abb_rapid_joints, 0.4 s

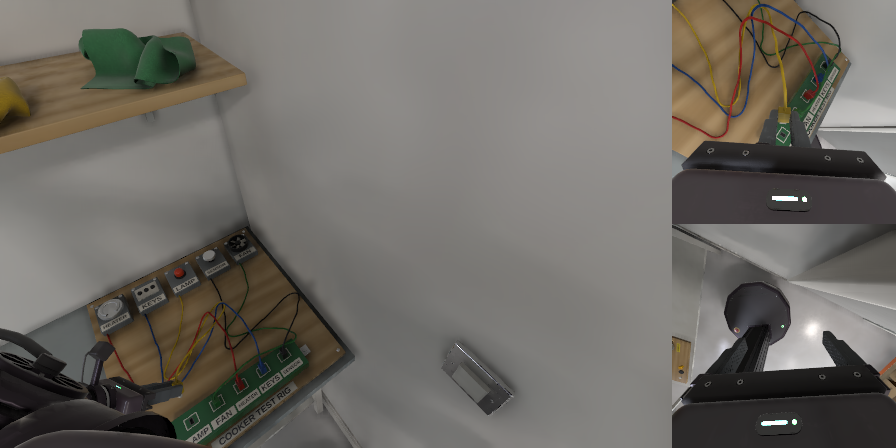R joints -59 4 2 137 -14 -77 16, 166 -217 105, 0 0 -100, 0 -100 0, 110. L joints 9 100 -105 114 41 6 -90, 197 414 114, 58 -25 -77, 1 -95 31, 17. Torso joints 945. Base. Head 23 46. Camera 125 33 796, 64 27 -71, 39 -92 0
T_ROB_R: MoveAbsJ [-59.5,3.5,1.7,136.6,-14.2,-76.7,16.0], vmax, fine, tool0;
T_ROB_R: g_MoveTo 110.0;
T_ROB_L: MoveAbsJ [8.6,100.3,-104.9,113.7,40.7,5.9,-90.1], vmax, fine, tool0;
T_ROB_L: g_MoveTo 16.7;
Set_torso [944.5];
Set_base [0.0,0.0,0.0];
Set_head [22.9,45.6];

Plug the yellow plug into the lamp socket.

T_ROB_R: MoveAbsJ [-59.5,3.3,1.9,136.5,-14.3,-76.6,15.8], vmax, fine, tool0;
T_ROB_L: MoveAbsJ [0.2,77.4,-113.5,89.3,74.6,13.9,-106.4], vmax, fine, tool0;
T_ROB_L: g_MoveTo 0.0;
Set_base [-0.2,-0.1,0.0];
